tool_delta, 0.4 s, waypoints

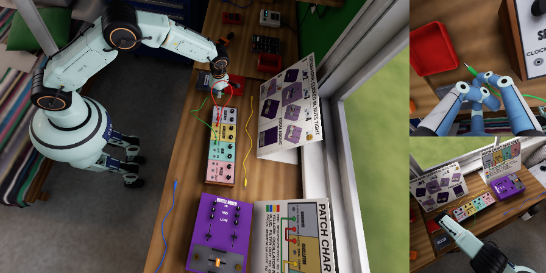R 123 823 625, 14 99 8, -84 16 -52, 13, tips 0 27 100, 4 4 144, -10 3 147. Base. Camera 1759, 6 90 42, 100 -6 0

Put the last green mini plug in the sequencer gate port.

R502517486514508462488t500500500i495498498m506499497
